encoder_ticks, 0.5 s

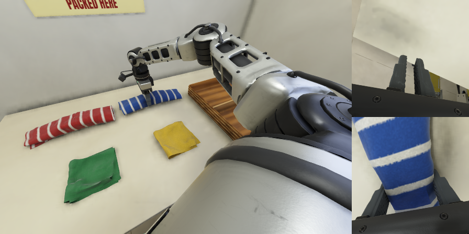R joints 98 35 -117 62 -74 74 -49, 566 -284 26, 0 0 -100, 96 -29 0, 60. L joints 114 79 -103 126 100 -96 46, 328 315 132, -1 0 -100, -3 -100 0, 14. Torso joints 328. Base. Head -43 46. Camera 99 -55 402, 51 -48 -72, -68 -73 0
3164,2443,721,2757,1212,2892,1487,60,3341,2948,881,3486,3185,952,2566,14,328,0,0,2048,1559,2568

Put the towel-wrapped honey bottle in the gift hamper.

3178,2447,724,2764,1213,2906,1489,51,3342,2949,881,3486,3185,952,2566,14,328,0,0,2048,1559,2568
